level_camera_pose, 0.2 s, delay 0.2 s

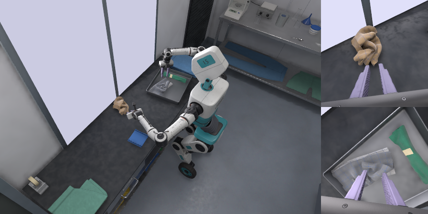R 125 1517 1607, -3 99 -12, 94 7 34, 43. L -181 1578 1187, -35 72 60, 86 0 51, 25. Base. Camera 1639, 4 78 62, 100 -6 0
R531879652497599488594507534043 L455894547465572560586500551025 B500500500

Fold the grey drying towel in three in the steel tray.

R527883650497600493580507559046 L455895547
